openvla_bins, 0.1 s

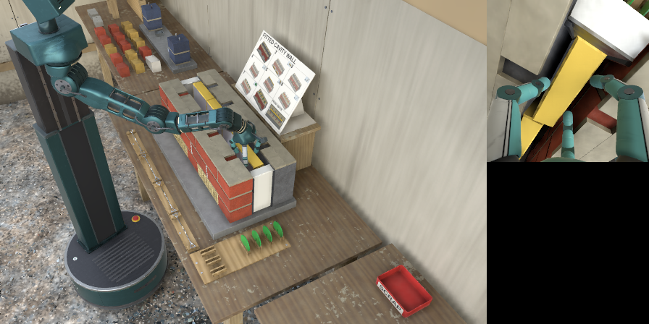R 14 -32 1837, 9 68 72, -88 39 -26, 76, tips 0 -42 153, 42 25 153, -42 24 153. Base. Camera 2245, 0 -73 -68

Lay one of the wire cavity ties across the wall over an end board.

128 128 128 128 128 128 134 128 128 128 128 128 128 128 128 128 128 128 128
